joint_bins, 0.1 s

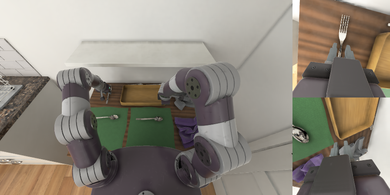R joints -17 8 27 113 -54 19 -21, 454 -128 102, 41 -15 -90, 91 -1 41, 18. L joints 16 37 24 79 20 18 -33, 585 315 31, 40 0 -92, 1 -100 0, 28. Torso joints 663. Base. Head 0 52. Camera 18 1 692, 61 0 -79, 0 -100 0

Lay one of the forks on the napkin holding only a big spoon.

128 128 128 128 128 128 128 50 128 128 128 128 128 128 128 76 128 128 128 128 128 128
